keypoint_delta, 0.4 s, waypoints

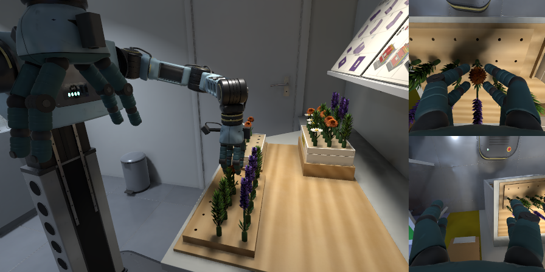R -153 67 258, 0 100 0, 42 0 91, 112, tips 19 -66 131, 19 66 131, -19 66 131, -19 -66 131. L 67 289 567, 0 100 0, 33 0 94, 23, tips 19 20 131, 19 -19 131, -19 -20 130, -19 19 131. Base. Camera 413, -2 32 95, 100 6 0

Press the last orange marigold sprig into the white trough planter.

R500500500500500500500500500t500500500i500500500r500500500 L500505501496501494500500502t500495501i500504501m500504501r500495501 B500500500
